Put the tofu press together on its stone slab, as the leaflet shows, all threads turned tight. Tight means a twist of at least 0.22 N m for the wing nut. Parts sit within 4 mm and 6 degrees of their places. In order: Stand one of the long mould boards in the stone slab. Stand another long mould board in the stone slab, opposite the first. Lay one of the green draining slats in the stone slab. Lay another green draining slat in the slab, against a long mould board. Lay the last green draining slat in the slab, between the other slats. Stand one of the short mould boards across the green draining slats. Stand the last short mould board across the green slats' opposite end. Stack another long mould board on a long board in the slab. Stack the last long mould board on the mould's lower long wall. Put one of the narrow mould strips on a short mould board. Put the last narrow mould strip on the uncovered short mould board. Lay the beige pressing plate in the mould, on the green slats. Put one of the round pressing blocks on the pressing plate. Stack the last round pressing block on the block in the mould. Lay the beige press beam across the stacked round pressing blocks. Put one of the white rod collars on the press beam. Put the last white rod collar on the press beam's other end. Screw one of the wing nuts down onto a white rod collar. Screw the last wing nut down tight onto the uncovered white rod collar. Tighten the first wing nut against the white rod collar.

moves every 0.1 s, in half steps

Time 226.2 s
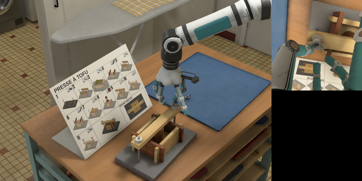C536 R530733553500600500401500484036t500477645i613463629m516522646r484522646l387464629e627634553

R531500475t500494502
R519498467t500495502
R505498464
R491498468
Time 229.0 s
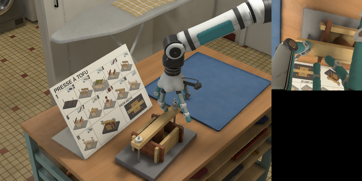C536 R530734544501600500401501484042t500467649i613463629m516522646r484522646l387463629e626636549

R472498513
R479498523t500506497
R489498532502498502500t500506497
R501496540502498502500t500506497
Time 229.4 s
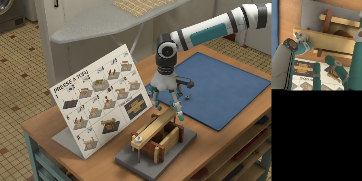C536 R525734548500600500401500483039t500472646i613463629m516522646r484522646l387464629e623643551

R515496535t500503499
R529498529
R538500515t500497502
R540498501t500495502
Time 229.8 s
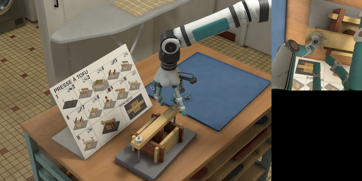C536 R529734554500600500401500483035t500478644i613463629m516522646r484522646l387464629e626637553

R534498487t500494503
R529498475t500494503
R517498469t500495502
R503498466t500496501
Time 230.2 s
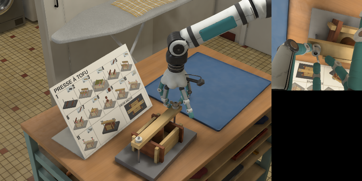C536 R534734549500600500401500483039t500472647i613463629m516522646r484522646l387464629e629631551

R491500468
R481498475
R483496483t500501500
R492498494t500503499
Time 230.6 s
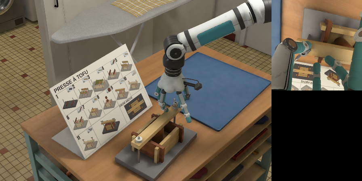C536 R531734544500600500401500483042t500468648i613463629m516522646r484522646l387464629e627635549

Rt500504499
Rt500505498
hold
R504492500t500503499m498497500r502498500
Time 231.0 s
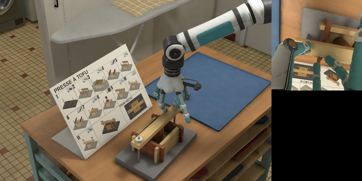C536 R530734544500600500401500483041t500470647i613463629m516522646r484522646l387464629e626636549

R506482500m497496500r502497500
R508468502r502497500
R510456504500502500500t500505498m499499499r501499499
R521452525500506500500t500513495i498501502m495493496r505493497l504501504
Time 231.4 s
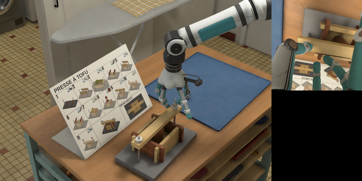C536 R531728544500600500401500484034t500472647i613463629m514518646r486520646l387464629e628632549

R540456555500514500500t500520490i495502505m491487492r509487492l506502505
R557474580500520500500t500498501i500500499m500501501r499501501l499500500
R567494594500524500500t500494504i502499498r497504503
R569506600500524500500t500497503i501500499m501502502r499501502l498499499
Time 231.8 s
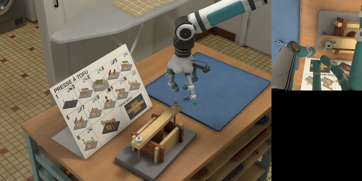C536 R542723560499600500400499497023t500479644i611464631m511515645r489516645l389464631e637620556

R569510600500526500500t500497502i502499498m503504502r498502502l498499498
R571512600500526498500t500501500i499500500m500499500r500499500
R571510600500524498500t500498502i501499499m502503502r498503502
R571510600502524500500t500499501i501500499r499502501l497499497
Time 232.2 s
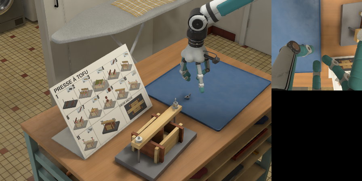C536 R557726583500600499401500517025t500479646i612463630m512516646r488516646l390464632e645613566

R571512600502526500500m501502501
R571512600500526500500
R571510600500526500500
R571510600502526498500
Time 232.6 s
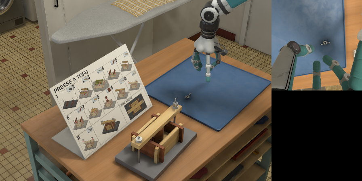C536 R572729605499600499407499536028t500477647i613464629m513518647r487518647l388464630e652609574

R571510600502524498500
R571512600500524500500
R569512600500526500500
R569512600502526500500
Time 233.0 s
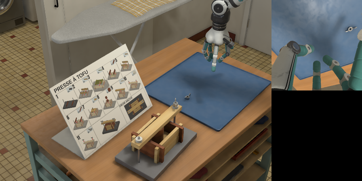C536 R587732628500600499416500554029t500477647i613464629m513518647r487518647l388464630e657609584

R571512600502524500500
R571512600500524500500
R569512600500526500500
R569512598502526498500
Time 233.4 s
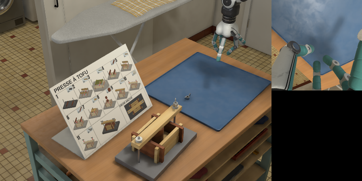C536 R603735650499600499428500569029t500477647i613464629m513518647r487518647l388464630e662611594

R567510594502524498500
R559508582502520500500
R550508570502518500500
R538506555500514500500
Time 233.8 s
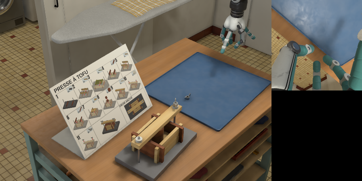C536 R615737669500600500440500580029t500477647i613464629m513518647r487518647l388464630e666615604

R529504541500510500500
R519500525502506500500
hold
hold
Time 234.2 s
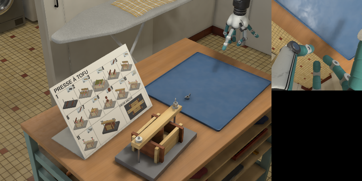C536 R619738675500600500444500583029t500477647i613464629m513518647r487518647l388464630e668617607

hold
hold
hold
B500501501
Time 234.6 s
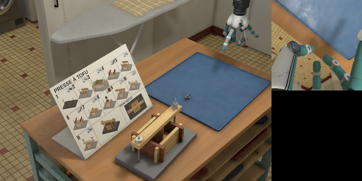C536 R619738675500600500444500583029t500477647i613464629m513518647r487518647l388464630e668617607

B499508506
B498519514
R498498494 B497532523
B496542531
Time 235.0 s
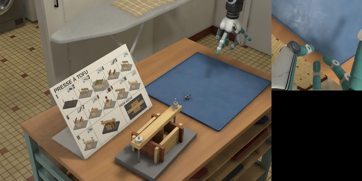C536 R606738663499600500440500580029t500477647i613464629m513518647r487518647l388464630e660617599

B495550537
B494554540
B494555541
R504498500 B494553540
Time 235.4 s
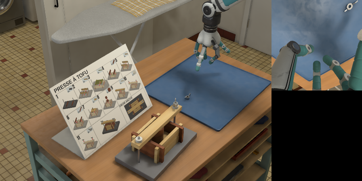C536 R575738630500600500430500572029t500477647i613464629m513518647r487518647l388464630e638617574

B495548536
B496540530
B497529522
B498517513
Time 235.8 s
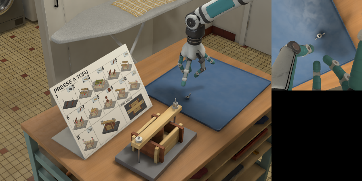C536 R557738606500600500425500566029t500477647i613464629m513518647r487518647l388464630e623617554

hold
hold
hold
hold
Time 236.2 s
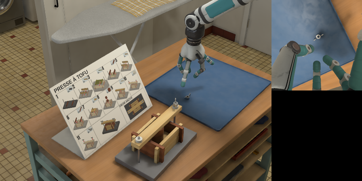C536 R557738606500600500424500565029t500477647i613464629m513518647r487518647l388464630e622617552

hold
hold
hold
hold
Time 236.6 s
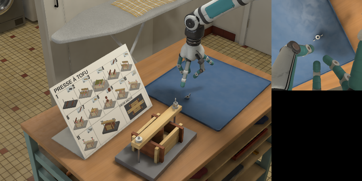C536 R557738606500600500424500565029t500477647i613464629m513518647r487518647l388464630e621617552

R498516500
R496536498
R496560498
R500574498
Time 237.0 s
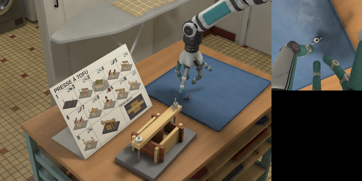C536 R556749606500600500424500565029t500477647i613464629m513518647r487518647l388464630e618621554

R502576498500502500500
R502566498
R502552500
R502536500
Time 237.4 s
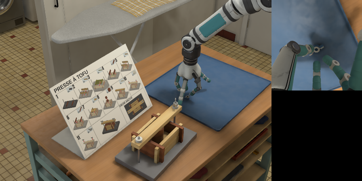C536 R556761605500600500425500566029t500477647i613464629m513518647r487518647l388464630e614629558

R504518500
hold
hold
hold
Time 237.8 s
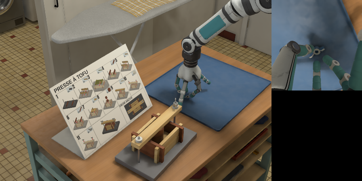C536 R556764605500600500425500566029t500477647i613464629m513518647r487518647l388464630e613631558

R500510500
R500522500500502500500
R502524500
R502518500500502500500
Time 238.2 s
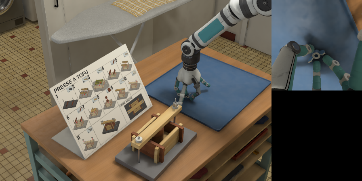C536 R556768605500600500426500567029t500477647i613464629m513518647r487518647l388464630e612633559

R502508500
hold
R504500500
hold
Rt500502500m499498500r501499500l499500499
Rt500505500m497496500r503496500
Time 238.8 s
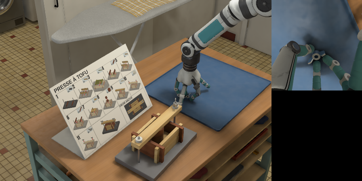C536 R556769606500600500426500567028t500478647i613464629m513518647r487518647l388464630e612634560

Rt500505500
Rt500505500m497496500r503496500
Rt500505500m497496500r503496500
Rt500501500m499499500r501499500
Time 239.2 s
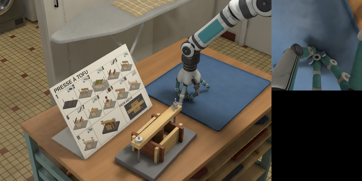C536 R556769606500600500426500567017t500484647i613464629m510513647r490514647l389464631e612634560

Rt500509495i497501503m495493496r505493496l499500499
Rt500517488i495501504m490487490r509487490l502500502
R502496500t500521486i494502505m489484488r511485488l505501504
R502476500i494502505m489484488r511485488l507502505
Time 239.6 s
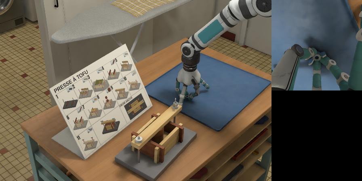C536 R556769606500600500426500567012t500486645i609465632m508512646r492512645l392465634e612634560

R502450500t500520487i494502505m489483488r510484489l506502505
R502422498t500520486i494502505l506502505
R502402498i494502504r510485489l506502504
R498386496500498500500t500519488i494502504m491484489r509488491l503501502
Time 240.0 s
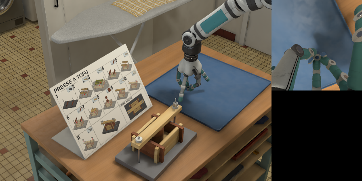C536 R556753605500600500426500567011t500486645i602467638m507512646r492510645l400467640e616625556

R494382486500492500500t500520486i493502504m491482487r511486489l502501501
R481396457500478498500i493502504l503501502
R466418431500464498500i493502504
R451450408500452500500i494502503l504501502
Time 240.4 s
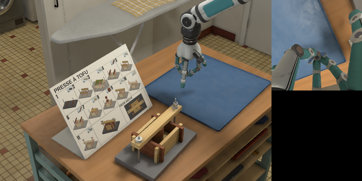C536 R551731597500600501416500554011t500486645i594469643m508512646r492510645l403469642e621613546

R445478396498444500500
R444492392498442498500t500518488i497501502m492484489r509488491
R444494392500442500500t500520487m491482487r510486490l502501501
R446494390500442502500l503501501
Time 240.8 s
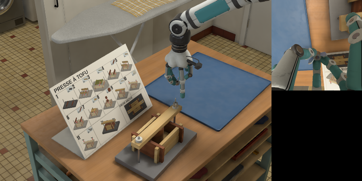C536 R538728573501600501401501513011t500486645i590471645m508512646r492511645l406469643e617612536

R446494392498442500500
R446494392498442500500l503501501
R446494392498442500500
R446494392498442502500
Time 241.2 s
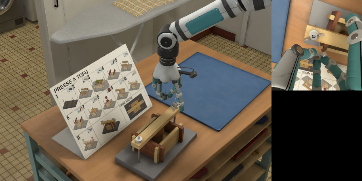C536 R525727548501600501405501469011t500486645i589471645m508511646r493510645l410471644e611614526

R446494392498442502500
R446494392500442500500
R446494394500442500500
R445494396498444502500
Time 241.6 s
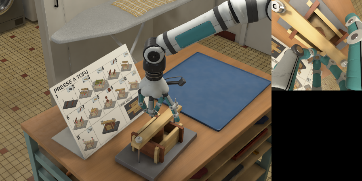C536 R512726524501600501429501430011t500486645i589471645m508511646r493510645l410471645e604620516

R449496402498448502500
R459504417500456500500
R468514433500464500500t500521486m491481487r510487490l501500501
R481522457498476502500t500518488m492483488r508489492
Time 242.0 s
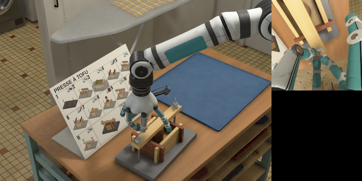C536 R502728505501600501457501410011t500486645i589471645m508511646r493510645l410471645e597629508

R493526480498488502500t500514491m495486491r506492494l502501501
R498516496m494486491l501501500
hold
Rr505492495
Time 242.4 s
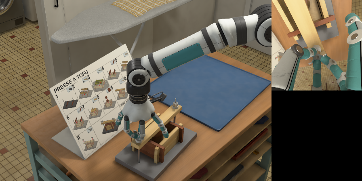C536 R500732503500600500462500407011t500486645i589471645m509511646r493511645l412472645e595631507

hold
R504498500
R504500502500500498500
R502502502500500494500
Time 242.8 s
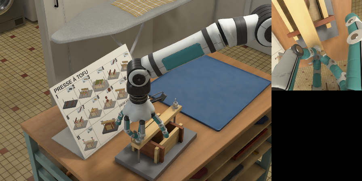C536 R500732503501600500462501408011t500486645i589471645m509511646r493511645l412472645e595632507

R502506502
R502508502
R504508502
R504506500t501516491m493486491
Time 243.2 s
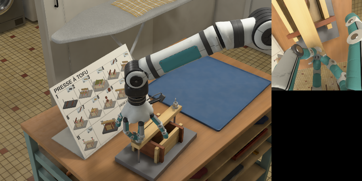C536 R500734503503600500462501408011t500486645i589471645m509511645r493511645l412472645e594634507

Rt501515491r505491494
Rt501518489m492484489r506489493
Rt501520487m491482488r507488492
Rt501522486m490481487r508487491
R506502500500530500500t501521486
R506502500500570500500t501521486
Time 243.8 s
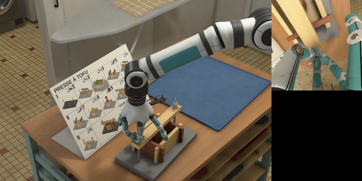C536 R500734503503600500447501415011t500486645i589471645m509511645r493510645l412472645e594634507

R506502500500592500500t501521486
R506502500500598498500
R506502500500570498500
R506502498500528500500
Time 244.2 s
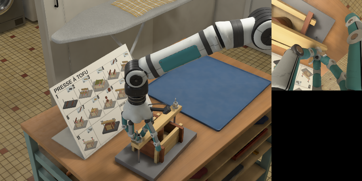C536 R500734503503600499409502458011t500486645i589471645m509511645r493510645l412472645e594634508

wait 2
R506500498t501514491m493487492r505491494
R504498496t500504498m498497498r501498499
R502496494500502502500t500499500m501500500r500501500
R500494494m501501500r500501500
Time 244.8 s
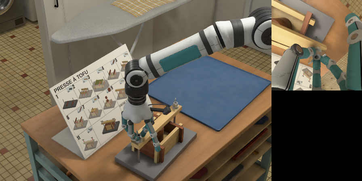C536 R500734503502600499409501459013t500484646i589471645m509511645r492511645l412472645e594634507

R498492492502500502500t500500499r500501500
R498490490502498504500t500501499m501501500
R501492478500490502500t500500498i502500499m502503500r497503500l498499499
R501494466500482502500t500496498i511497494m505507500r494507500l489496495
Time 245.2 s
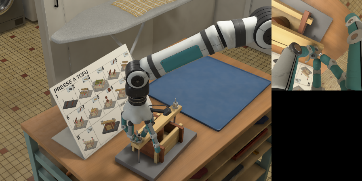C536 R499733500501600499410500456018t500480647i589471645m510512645r492512645l411472645e594633506

R493496464500480502500t500492499i513496492m506509501r493509501l487495493
R485498469500480500500t500492499i513496492r494508501l485495490
R479500481500478500500t500495499i512496491m503505501r496505501l489496492
R472498491500478502500i511496491l489497491
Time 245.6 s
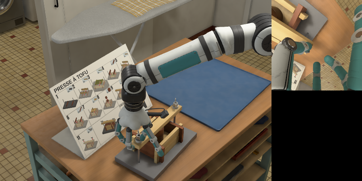C536 R496733494501600500417500444038t500470646i603467638m515520646r485520646l397467637e592638503

R474498505500480502500t500501500l492498494
R479498517500480500500t500503500
R491498528500478500500t500504500i502499498l498499498
R501498532500478502500t500503500
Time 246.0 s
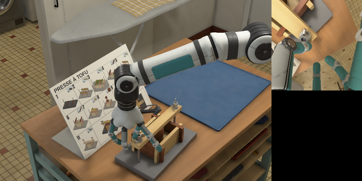C536 R491733496501600500429500430040t500471646i612464630m516522646r484522646l388464630e589644504

R515498533500480502500t500502500i501500499
R527500529500480500500l499500499
R537498517500478500500t500497502
R544498505500478500500t500496502
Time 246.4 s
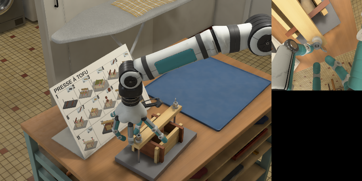C536 R495733501500600500441500419037t500475645i612464629m516522646r484522646l387464629e592637506

R544498489500480500500t500496502
R539498477500480500500
R527498469500480500500t500498501
R513498464500480498500
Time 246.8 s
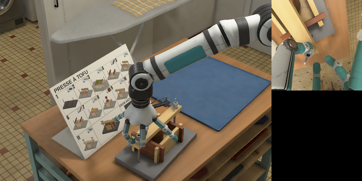C536 R502733498500600500455500411040t500470648i613464629m516522646r484522646l387464629e596630505

R499498466500480498500
R489498472498480500500t500502499
R481500481498480500500t500504498
R474498493500478502500t500505498
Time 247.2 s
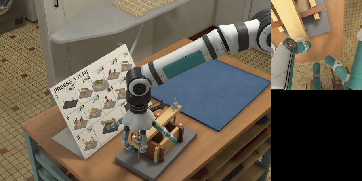C536 R499733491501600500469500405041t500468648i613464629m516522646r484522646l387464629e594634502

R474498507500478502500t500505498
R479496519500480500500t500504499
R491498532500480500500
R503500538500478502500
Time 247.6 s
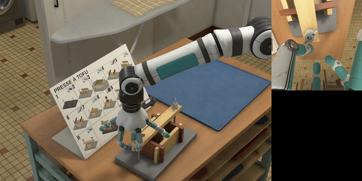C536 R494733494501600500485500401036t500476645i613464629m516522646r484522646l387464629e591639503

R517500537500478502500t500497501
R529498531500480500500
R537498521500480500500t500495502
R544500507500480500500t500495502
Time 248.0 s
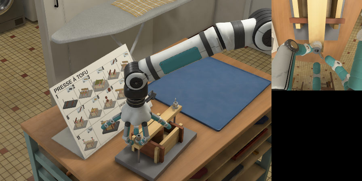C536 R499733500500600500502500400037t500474646i613464629m516522646r484522646l387464629e594633506

R544498493500480500500
R539498481500480500500t500498501
R527498473500480500500
R515498468500480498500
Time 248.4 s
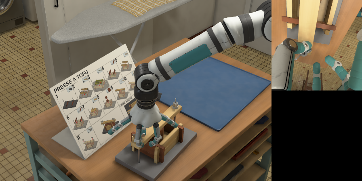C536 R506733497500600500518500402041t500468648i613464629m516522646r484522646l387464629e598627504

R501498468500480498500t500503498
R489498472498480500500t500505498
R479498483498478500500t500506498
R474498497500478502500
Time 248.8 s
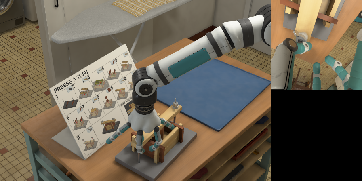C536 R504734491501600500533499406040t500471647i613464629m516522646r484522646l387464629e597630502

R474498511500480502500t500503499
R477498523500480500500
R489500534500478500500
R499498536500480502500t500497501
